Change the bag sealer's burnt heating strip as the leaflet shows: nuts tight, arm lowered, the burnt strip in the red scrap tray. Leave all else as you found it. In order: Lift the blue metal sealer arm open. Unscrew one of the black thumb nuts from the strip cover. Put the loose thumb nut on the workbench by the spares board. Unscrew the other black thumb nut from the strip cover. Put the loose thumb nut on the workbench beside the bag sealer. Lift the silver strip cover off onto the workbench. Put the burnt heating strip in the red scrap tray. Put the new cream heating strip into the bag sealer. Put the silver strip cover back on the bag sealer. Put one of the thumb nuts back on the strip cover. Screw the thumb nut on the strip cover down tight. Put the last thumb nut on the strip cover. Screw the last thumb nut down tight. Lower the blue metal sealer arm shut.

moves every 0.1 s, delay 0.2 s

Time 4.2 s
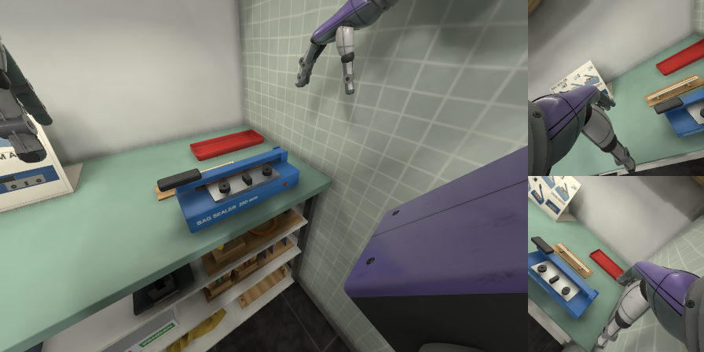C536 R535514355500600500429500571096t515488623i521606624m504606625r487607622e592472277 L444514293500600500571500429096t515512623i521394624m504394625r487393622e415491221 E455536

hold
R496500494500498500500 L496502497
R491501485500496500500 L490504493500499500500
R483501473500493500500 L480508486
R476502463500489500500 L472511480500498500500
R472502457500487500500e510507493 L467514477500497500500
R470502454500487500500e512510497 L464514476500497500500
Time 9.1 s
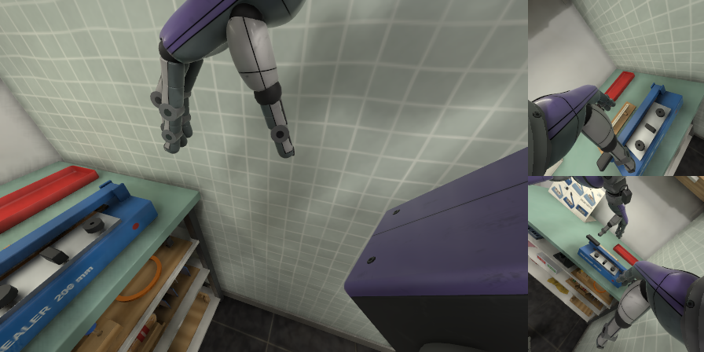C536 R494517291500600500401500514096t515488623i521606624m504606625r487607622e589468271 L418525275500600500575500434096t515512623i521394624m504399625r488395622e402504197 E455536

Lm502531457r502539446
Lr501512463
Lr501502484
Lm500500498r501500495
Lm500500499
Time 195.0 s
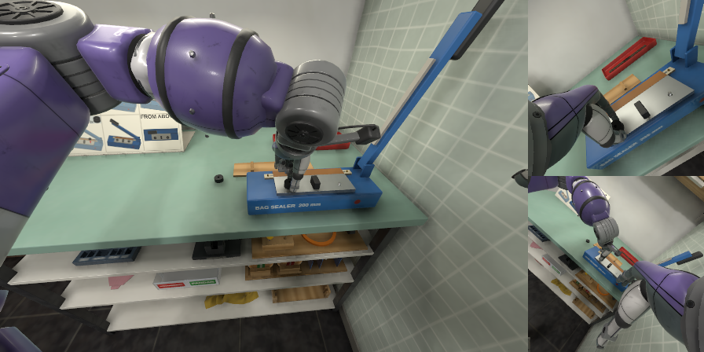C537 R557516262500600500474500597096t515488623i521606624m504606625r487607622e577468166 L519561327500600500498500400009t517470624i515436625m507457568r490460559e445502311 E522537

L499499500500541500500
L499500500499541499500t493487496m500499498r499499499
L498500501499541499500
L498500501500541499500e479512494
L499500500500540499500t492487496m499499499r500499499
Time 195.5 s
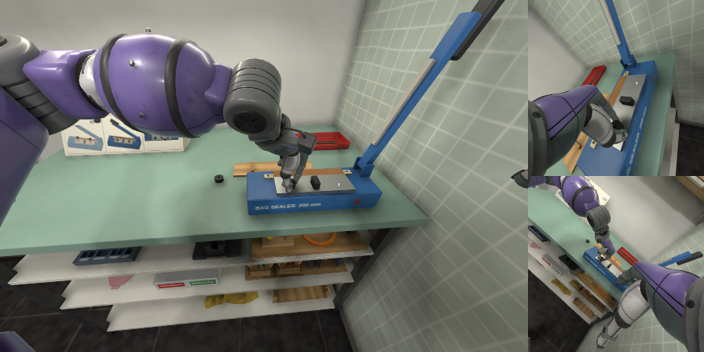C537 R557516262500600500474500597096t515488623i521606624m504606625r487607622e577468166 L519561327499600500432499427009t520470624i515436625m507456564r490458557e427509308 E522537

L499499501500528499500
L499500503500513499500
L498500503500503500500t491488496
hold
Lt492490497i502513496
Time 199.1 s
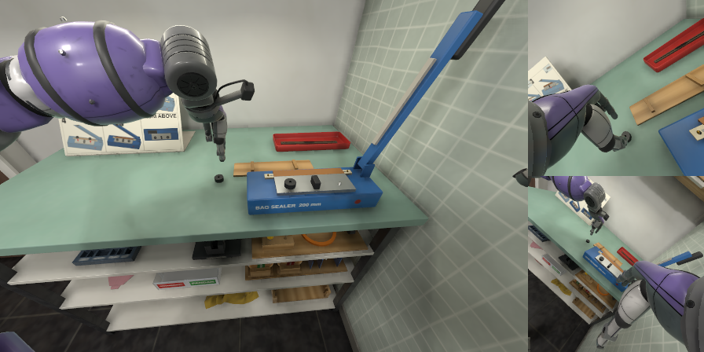C537 R557515261500600500474500597096t515488623i521606624m504606625r487607622e577468166 L475553350500600499519499402023t515480624i515427626m506457574r490460566e409514299 E522537

L492538504500492501500
L498536501
L500525500500500500500
L500512499
L500504500
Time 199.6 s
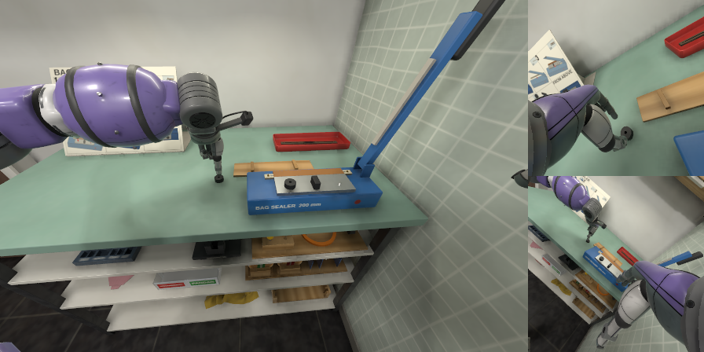C537 R557516262500600500474500597096t515488623i521606624m504606625r487607622e577468166 L470568353500600499536500407023t515480624i515427626m506457574r490460566e409519300 E522537

L500501500
hold
hold
L500506500
L500514499t500499500i500502500
L500517499t500493500i500508500e501502501
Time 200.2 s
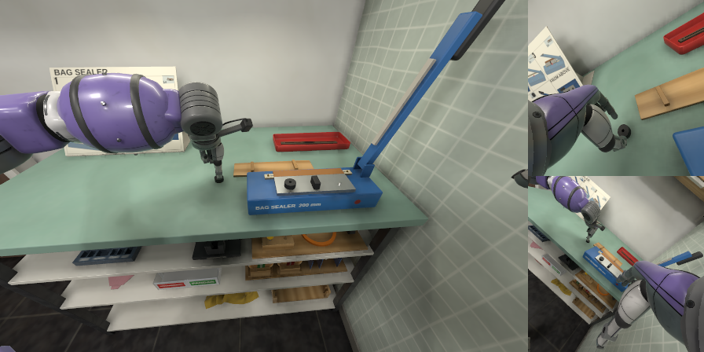C537 R557516262500600500474500597096t515488623i521606624m504606625r487607622e577468166 L470570353500600500535500406023t515480624i515427626m506457574r490460566e409520300 E522537

L500516499t500491500i500509500
L500509500t500495500i500505499r500500499
L500504499t500501500i500502500r501500500
Lt500501500i500502500
L500500500t501495499i501507499m500500499r500500499
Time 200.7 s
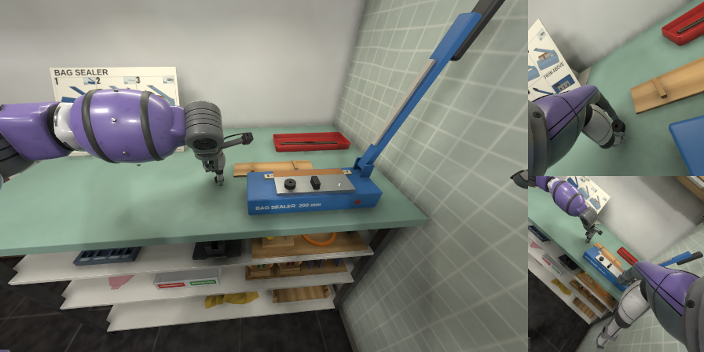C537 R557516262500600500474500597096t515488623i521606624m504606625r487607622e577468166 L470577353500600500535500406012t515473624i515434625m506457574r490460566e409522300 E522537

L500492501t501489498i502512497m500500497r500500497
L500482501t501487497i502513496
L500469500m500500497r500500497
L501459499t501487497i501512496m500500497r500500497
L510457497500499500500m500500497e510480503
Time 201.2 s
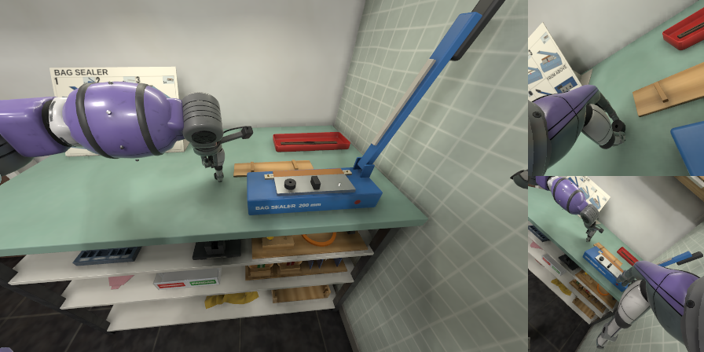C537 R557516262500600500474500597096t515488623i521606624m504606625r487607622e577468166 L470572353500600500535500406010t515472624i516437625m506457571r490460563e409521300 E522537

L523460494500498500500m500500497r500500497e520477509
L536473490500496501500
L544489487500495501500m500500497r500499497
L549498485500495500500
L550499485500495500500m500500497r500499498e546489516
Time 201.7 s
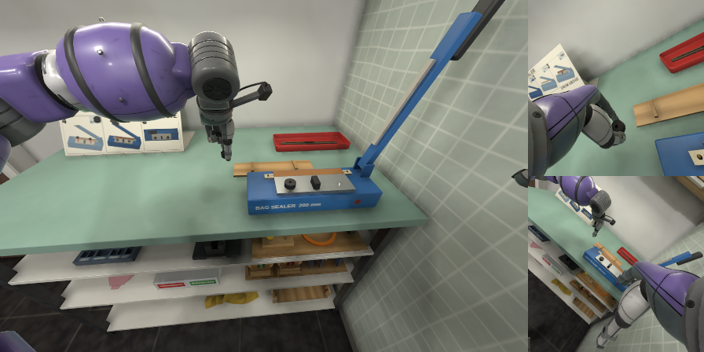C537 R557516262500600500474500597096t515488623i521606624m504606625r487607622e577468166 L481554350500600500539500408010t515472624i515437625m506456567r490459559e416512303 E522537

L551499485500495500500
L551499485500495500500m500499498r500499499
L550499485499496500500e551485504
L550499485500496500500e553484500
L549498486500495500500e552488497
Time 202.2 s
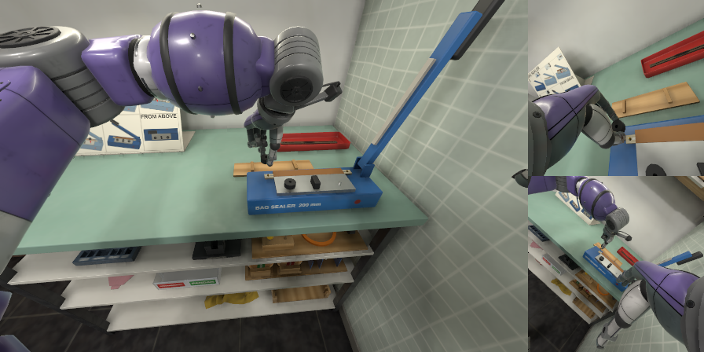C537 R557516262500600500474501597096t515488623i521606624m504606625r487607622e577468166 L507553342500600500547500412010t515472624i515437625m507456563r490458556e441507312 E522537

L551499485500495499500e554489493
L551499485500495499500e554490489
L550498485501495500500e554494486
L546500487501496500500
L541504488500496499500
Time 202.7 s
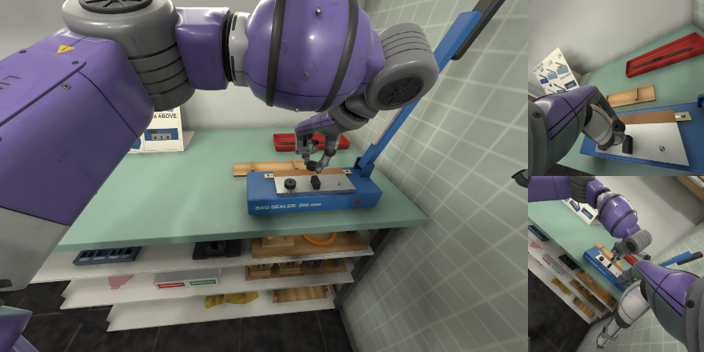C537 R557516262500600500474501597096t515488623i521606624m504606625r487607622e576468166 L533553334500600499555500416010t515472624i515437625m507455563r490458556e470500309 E522537

L527510492
L513513496
L503510499
hold
hold
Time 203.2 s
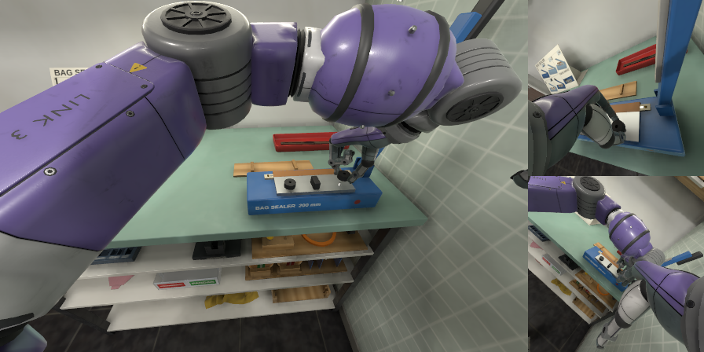C537 R557516262500600500474500597096t515488623i521606624m504606625r487607622e577468166 L548557330500600500559500419010t515472624i515437625m507455563r490458556e488503304 E522537

hold
L499503501
L499506502
L499507502
L500506501
L500504500
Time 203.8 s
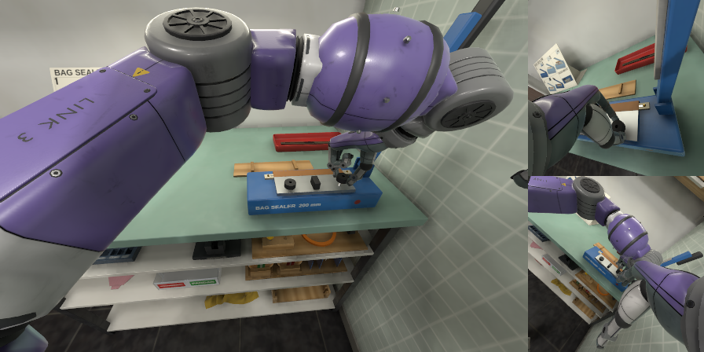C537 R557516262500600500474500597096t515488623i521606624m504606625r487607622e577468166 L548558330500600500559500419010t515472624i515437625m507455563r490458556e488505305 E522537

hold
hold
L500501500500522500500e483492505
L500501500500546500500
L500500500500558500500
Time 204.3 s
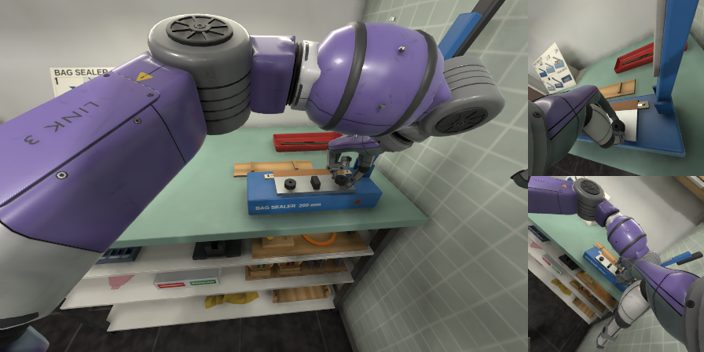C537 R557516262500600500474500597096t515488623i521606624m504606625r487607622e577468166 L548560330500600500559500419010t515471624i515437625m507455563r490458556e488505305 E522537

L500501500500559500500e449503515
L500501500500559500500
L500501500500558500500e450512510
L499501500499556499500
L499501500499553499500t499488497r500499499
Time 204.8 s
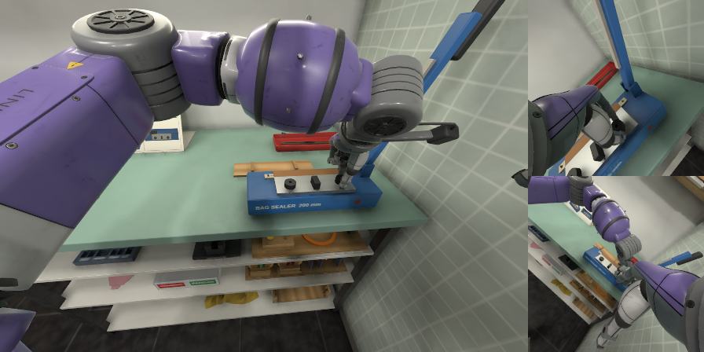C537 R557516262500600500474500597096t515488623i521606624m504606625r487607622e577468166 L548560330499600500469500405010t516471624i515436625m507455563r490458556e465504312 E522537

L500501501499552499500
L500501501500550500500e490520504
L500500501500550500500
L500500501499550500500e515532505
L500501501498548499500t499492498i501509498
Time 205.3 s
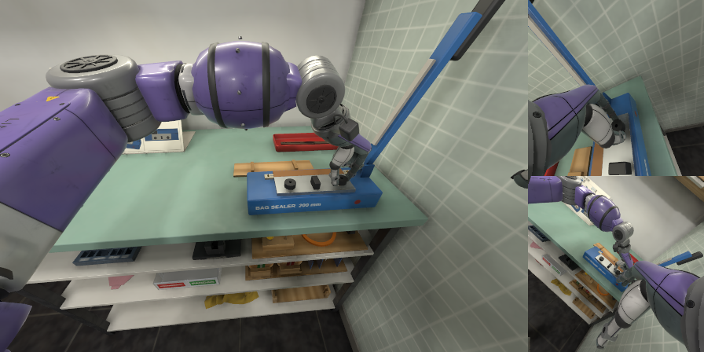C537 R557516262500600500474500597096t515488623i521606624m504606625r487607622e577468166 L548560330499600500405499470010t516471624i515436625m507455563r490457555e451514315 E522537

L500501500499537499500t500498499i501503499
L500501499499520500500t500501500i500499500
L501501500500489501500t500501500i500499500
L500501500500463501500t500502500i500498500
L499500500500452500500t500502500i500497500e474479498
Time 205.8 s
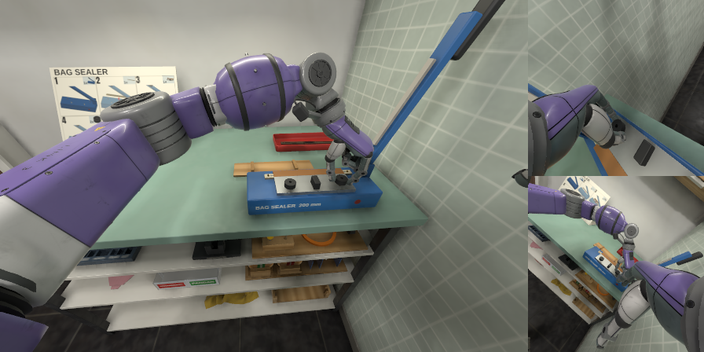C537 R557516262500600500474500597096t515488623i521606624m504606625r487607622e577468166 L548560330500600500408500538012t516472624i515435625m507455563r490457555e459525316 E522537

L500499499500451499500t500504500i500496500
L501499500500451499500t500503500i500497500
Re500500499 L501500499500450499500m500501502r500501502e507486498
L500500500500449500500m500501506r500502506
L501499500500446500500r500503507
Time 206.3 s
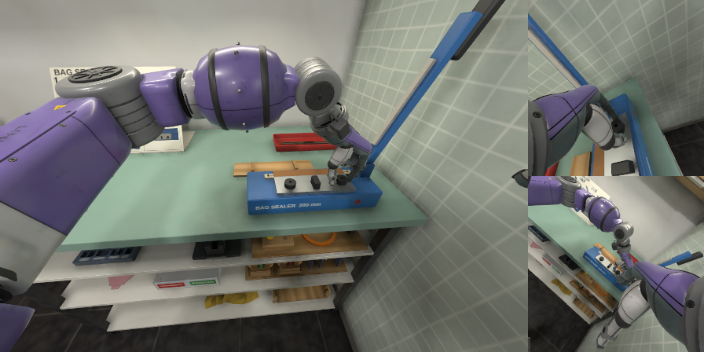C537 R557516262500600500474500597096t515488623i521606624m504606625r487607622e577468166 L548560330499600500407499462018t516476624i515431625m507455563r490457555e451515315 E522537

L501499500500442500500t499500500m500500506r500502507
L501500500500440500500m500500506r500501505e548486491
L500500500501442501500t500496500i500504500r500500504e552487487
L500500500501442501500t500495500i500505500r500500502
L500500499500446501500e550494482
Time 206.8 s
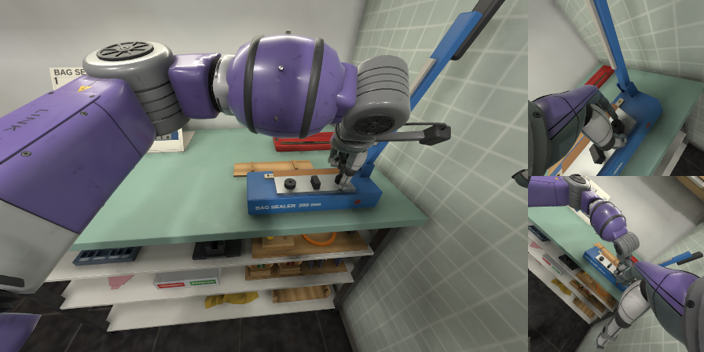C537 R557516262500600500474501597096t515488623i521606624m504606625r487607622e577468166 L548560330501600499480499402018t515477624i515430625m507457571r490460564e467509313 E522537

L500501498499460501500t500496500i500505500e537494484
L500499499500482501500t500496500i500505500
L500500499500516501500t500497499i500504499
L500500500500544501500t501493498i501509497m500500498r500500497
L499500500500556500500t501489497i502513496m500500497
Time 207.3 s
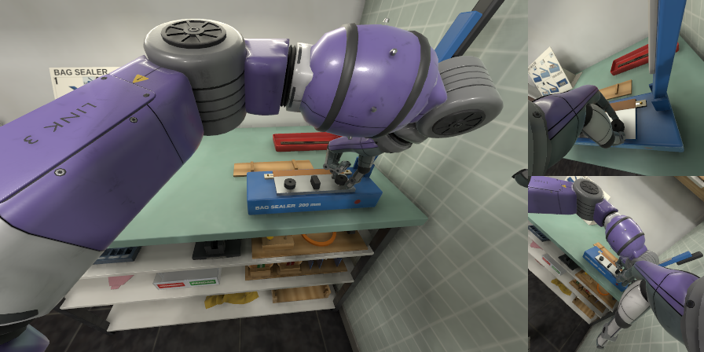C537 R557516262500600500474500597096t515488623i521606624m504606625r487607622e576468166 L548560330500600500554500416011t515472624i515434626m507457574r490460566e486506306 E522537

L499500499499558500500t500489497m500500497r500500497
L500500499499557500500t500487497m500500497r500500497e450507511
L500500500499558500500t499488497i502512497m500500497r500500497
L500499500499557499500m500500497r500500497
L500500500499555499500i502513496m500500497r500500497e467518505
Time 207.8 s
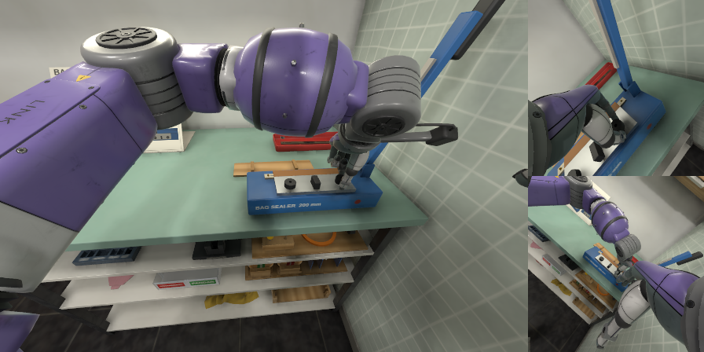C537 R557516262500600500474500597096t515488623i521606624m504606625r487607622e577468166 L548560330499600500467500406009t516471624i515436625m507457571r490460562e464507312 E522537

L500500500499551499500
L500499501499549499500m500500497r500499497
L500500501499549499500
L500500501499550499500m500500497
L500500500500546499500t499493498i501507498m500500499
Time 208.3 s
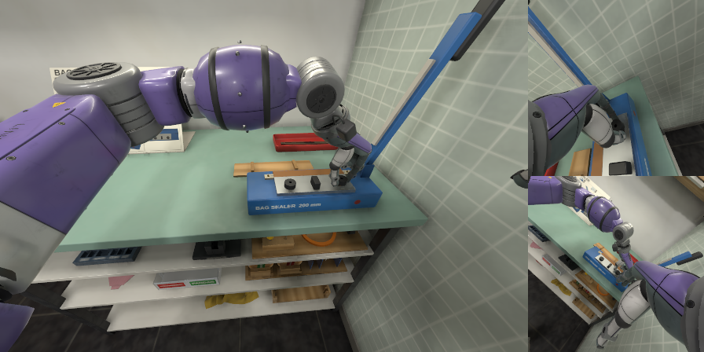C537 R557516262500600500474500597096t515488623i521606624m504606625r487607622e577468166 L548560330499600500404499473009t516471624i515436625m507456566r490459558e451517315 E522537

L501500500500535500500t499499500i500501500m500500501r500500501
L501500500499514500500t500501500i500499500
L500500501499483500500t499501500i500498500
L500500501500459501500t499501500i500498500m500500501
L500500499500451500500t499502500i500497500
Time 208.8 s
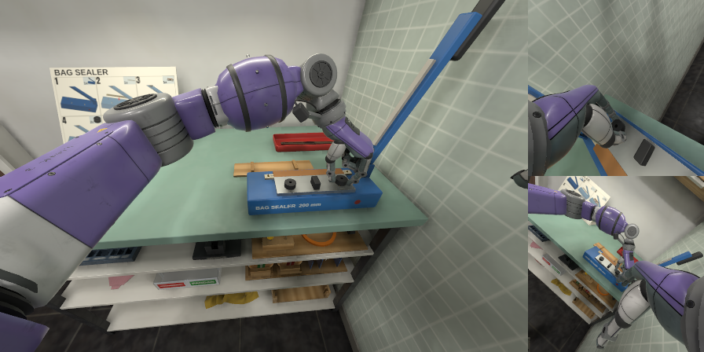C537 R557516262500600500474500597096t515488623i521606624m504606625r487607622e577468166 L548560330500600500408500538012t517473625i515435625m507457565r490459557e460525316 E522537

L500500499500450500500t500504500i500496500e486476497
L500500499500450500500i500497500
L500499500500449500500m500500503r500501503e509487498
L501499500500448499500m500500505r500501505
L501500500501446500500m499500506r500501506
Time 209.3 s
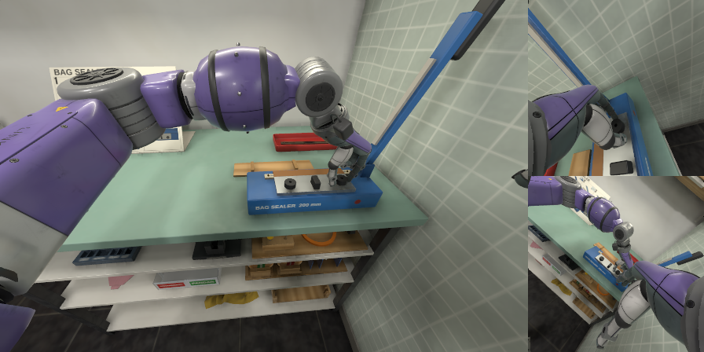C537 R557516262500600499474501597096t515488623i521606624m504606625r487607622e577468166 L548560330499600500409499459018t515476625i515430625m507457566r490459558e451516315 E522537

L501500500501443500500m499500505r500500505e542486494
L501500500500440500500m500500502e551481489
L500500500500440501500t500494500i500505500m500500502r500500502
L500499500500442501500e554494484
L500501499500449501500i500505500e547493482
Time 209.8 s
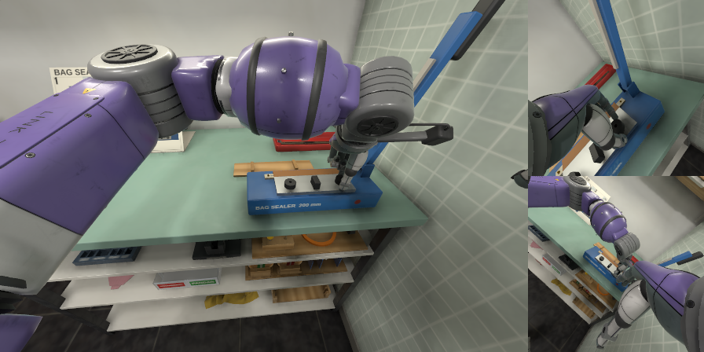C537 R557516262500600499474501597096t515488623i521606624m504606625r487607622e577468166 L548560330501600499484499401018t516477625i515429625m506457573r490460565e468510313 E522537

L500500499500462501500i500505500
L500500499500487501500t500496499i500504499
L500500499500522501500t501491498i501508498m500499498r500499498
L499500499500548501500t501487496i502513496m500500497r500500497
L499500499500557500500m500500497
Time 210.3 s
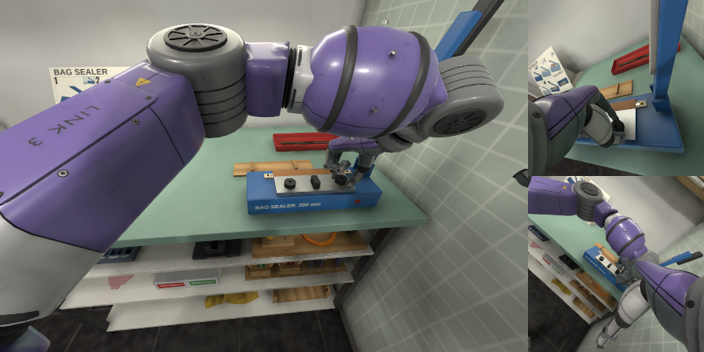C537 R557516261500600500474500597096t515488623i521606624m504606625r487607622e576468166 L548560330500600500553500415011t515472625i515434626m506457574r490460566e486507306 E522537

L500500500499558500500t499487496i502513496m500500497r500500497e447505514
L500500500499559500500t499488497m500500497r500500497
L500500500499559500500i502513496m500500497e453513508
L499500500499555499500m500500497r500500497
L500499500499553499500
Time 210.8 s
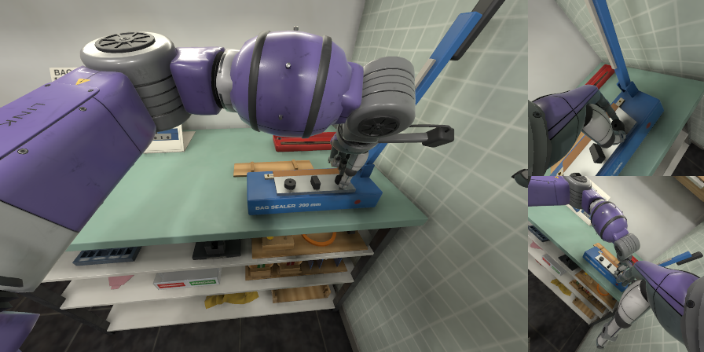C537 R557516262500600500474500597096t515488623i521606624m504606625r487607622e577468166 L548560330499600500461500408009t516470624i515435625m506456569r490460561e463509313 E522537

L500499501499550499500m500500497r500499497e483518503
L500500501499550499500
L500500501500549499500m500500497
L500500501499550499500m500499498r500499499
L501499501499543500500t500494498i501506498m500500499
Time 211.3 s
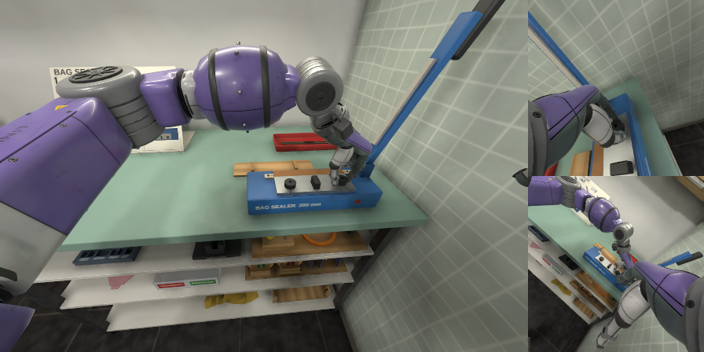C537 R557516262500600500474500597096t515488623i521606624m504606625r487607622e577468166 L548560330499600500403499477009t516471624i515436625m507456565r490459557e451518315 E522537

L501500500499533500500t499500500i499500500m500500501r500500501
L501500500499520500500t499501500i500499500r500501501
L500500500499509500500t499501500i500498500
Lt499502500i501498500m500500501
Lt499502500i500497500
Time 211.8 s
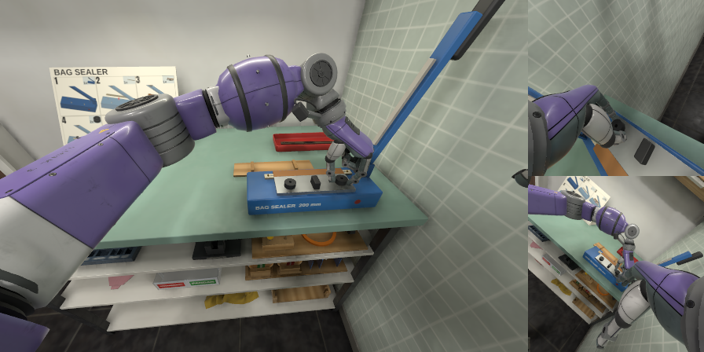C537 R557516262500600500474500597096t515488623i521606624m504606625r487607622e577468166 L548560330500600500409500542012t517472625i515435625m507456564r490459557e461526316 E522537

Lt499503500i500497500
Lt499503500m500500502r500500502
Li500498500m500501505r500501505
L500500500500489500500m500500506r500501506
L500500500501468500500m500500506r500500505
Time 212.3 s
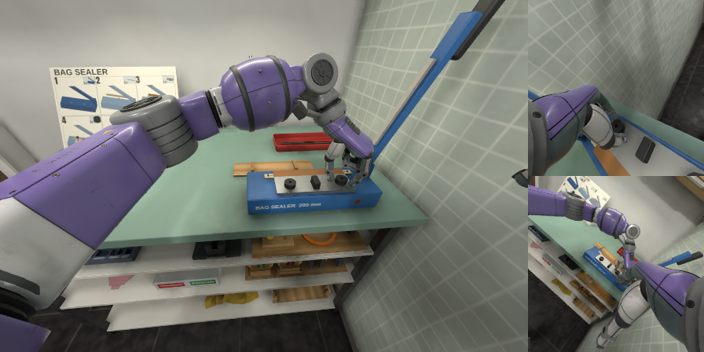C537 R557516262500600500474500597096t515488623i521606624m504606625r487607622e577468166 L548560330500600500410500544017t516476625i515431625m507456566r490459559e462526316 E522537

L499499501501454500500m500500504r500500504
L500499500500450499500e476479498
L501500499500452499500m500500502
L501500499500451499500e500484498
L500499500500450499500
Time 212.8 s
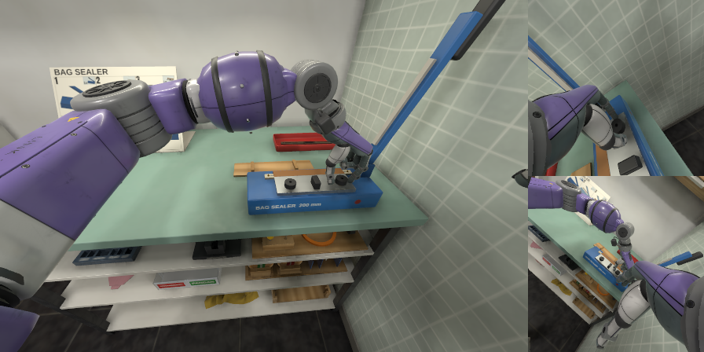C537 R557516262500600500474500597096t515488623i521606624m504606625r487607622e577468166 L548560330499600500402499481018t516477625i515429625m507457573r490460566e452521316 E522537

L500500500500447500500
L501499500500444500500
L501500499500441500500
L500500500500442501500t500499500e550484489
L500500500500441501500t500494500i500504500
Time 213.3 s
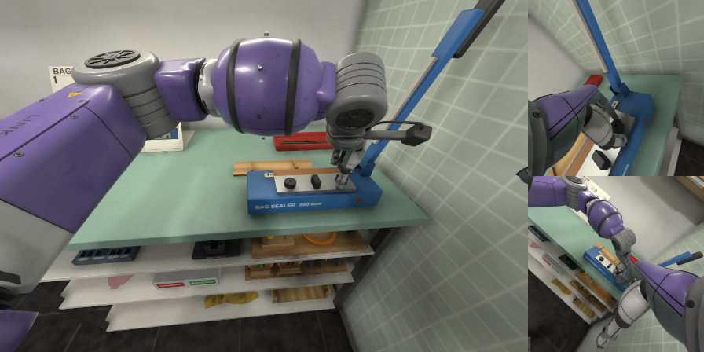C537 R557515261500600500474500597096t515488623i521606624m504606625r487607622e576468166 L548559330500600499457500410018t516477625i515429625m507457574r490460566e459512314 E522537

L500500500501440501500t499494500e556491482
L500501499500451501500t499495500i499504500e546492482
L500499498500466501500t499500500i500504500e532487483
L500500499500496501500i500504500
L500500500500529501500t501498500i500501500
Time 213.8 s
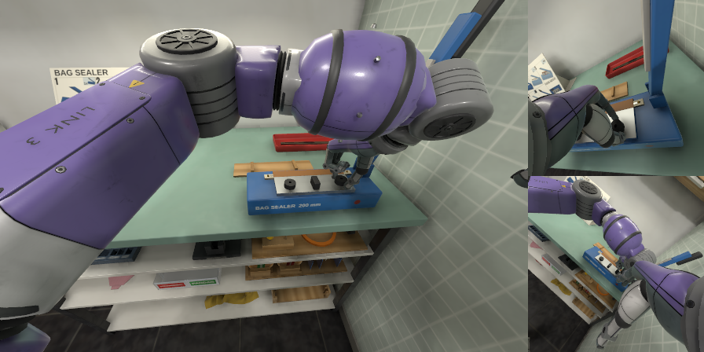C537 R557516262500600500474500597096t515488623i521606624m504606625r487607622e576468166 L548560330501600500550500413012t514472625i515433625m507457574r490460566e484508308 E522537

L499500500499551500500t501492498i501506498m500500499r500500499
L500499499499558500500t501488497i501510497m500500497r500500497
L500500499500559500500t500486496i502513496e447504513
L500500500500558500500m500500497r500500497
L500499500499557499500m500500497r500500497
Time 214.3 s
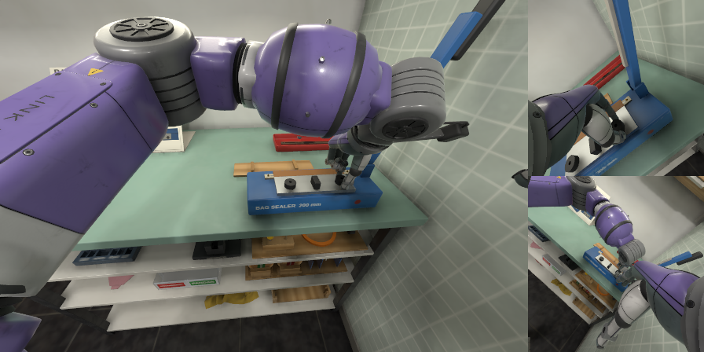C537 R557516262500600500474500597096t515488623i521606624m504606625r487607622e577468166 L548560330499600500488500401010t516471624i515435625m507457572r490460564e472505310 E522537

L500499500499556499500m500500497e461518506
L500499500499553499500m500500497r500500497
L500499501500551499500
L500499501499550499500m500500497r500499497
L501499501499550499500
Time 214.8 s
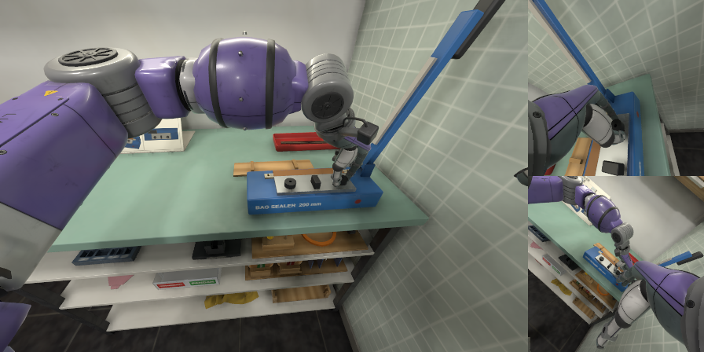C537 R557515261500600500474500597096t515488623i521606624m504606625r487607622e577468166 L548560329499600500411499455009t515470624i515435625m507457568r490460560e452512314 E522537

L501499501499549500500t500488497i502511497e522528503
L501499500499542499500t500495499i501505499
L501499500499531499500t499500500i500499500m500500502r500501501
L501500500500503500500t499501500
L500500500500471501500t499501500i500498500
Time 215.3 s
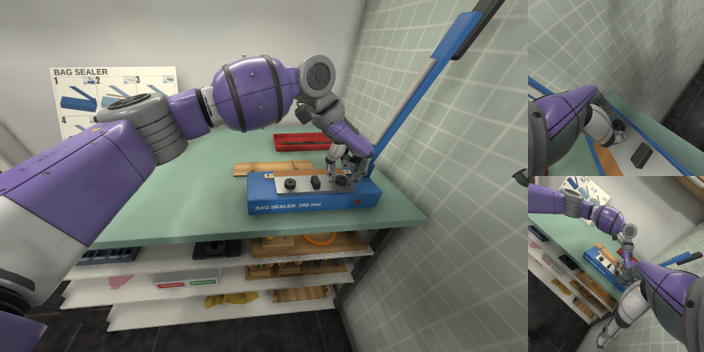C537 R557516262500600500474500597096t515488623i521606624m504606625r487607622e577468166 L548560330500600500406500534010t516472625i516435625m507457566r490459557e458525316 E522537

L500500500500453501500t499501499i500497500e473482499
L500499499500450500500t500503499i500496500
L500499499500451499500i500498500
L500500499500451499500t500502500e501486498
L500500500500450499500t500502500m500500502r500500503
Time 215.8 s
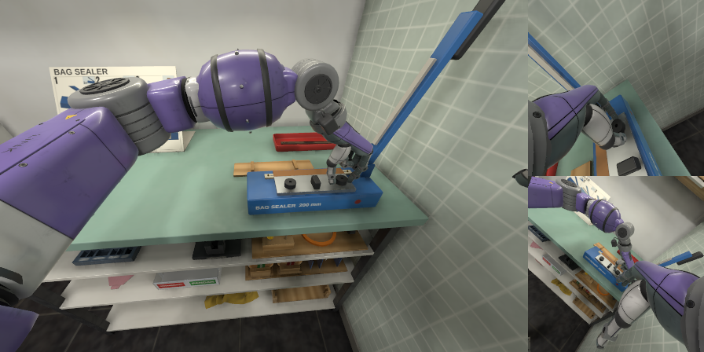C537 R557516261500600500474500597096t515488623i521606624m504606625r487607622e577468166 L548560330499600500403499477016t515475624i516431625m507457568r490460558e452520316 E522537

L501500500500446500500i500499500m499500504r500500505
L501500500500443500500m499500505r500500505
L501500500500443500500m500500504r500500504e545487493
L501500500500442501500t500499500m500500503r500500503e550486489
L500500500500441501500t500496500i500506500e554488485
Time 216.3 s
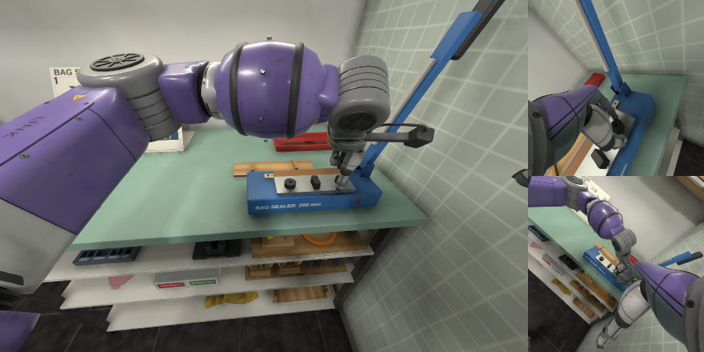C537 R557516262500600500474500597096t515488623i521606624m504606625r487607622e577468166 L548560330500600499461500408019t515477624i516430625m506457572r490460563e460513314 E522537

L500500499500442501500i500509500e555489481
L500500499500452501500t499496500i499504500e543492482
L500499499500470501500t499497500i499499500e530490485
L500500499500502501500t500497501
L500500499500535501500t500497500
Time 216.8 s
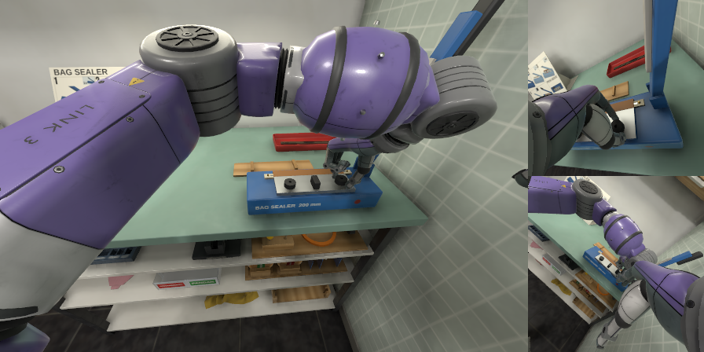C537 R557516262500600499474501597096t515488623i521606624m504606625r487607622e576468166 L548560330501600500551500414012t515473624i515434626m506457574r490460566e484507307 E522537

L499500500500554501500t501500500i500502500
L499500500499558500500t500495498i501508498m500500499r500500499
L499500500499558500500t500490497i502512497m500500497r500500497e448506513
L499500500499559500500t500487496i502513496
L499500500500557499500i502511497m500500497r500500497e456513507
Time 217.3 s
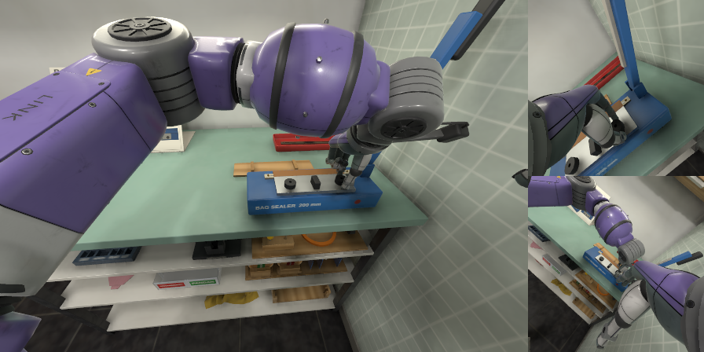C537 R557516262500600500474500597096t515488623i521606624m504606625r487607622e577468166 L548560330499600500484500401010t516471624i515435625m506457574r490460565e472505311 E522537

L500500500499555499500i502512497m500500497r500500497
L500499500499552499500t499489497m500500497
L500500501499550499500m500500497r500500497
L500500501500550499500
L500499501500549499500m500500497r500499497
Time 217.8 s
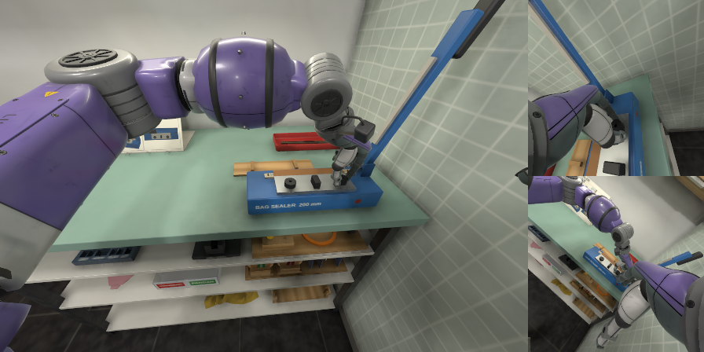C537 R557515261500600500474500597096t515488623i521606624m504606625r487607622e577468165 L548560329499600500409499459009t516471624i516436625m506457569r490460560e452512314 E522537

L501500501499549500500t500491498i501509498
L501500501499540500500t500496499i500503499m500500499r500500501
L501500500499527500500t499500500i500499500m500500502
L500500500500496500500t498501500i500498500
L500500500500467501500t498501500i500498500
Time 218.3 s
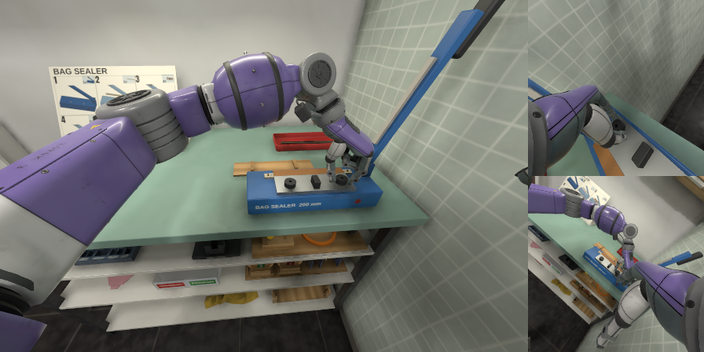C537 R557515261500600500474500597096t515488623i521606624m504606625r487607622e576468166 L548560330500600500407500536010t518472624i515436625m507457566r490459558e458524316 E522537

L499500500500452500500t499501500i500497500
L500500499500450500500t500503500i500497500
L500500499500450500500t500503499
L501500500500450500500m500500501r500500501e505487498
L501499500500449499500t500501500i500499500m500500503r500500503
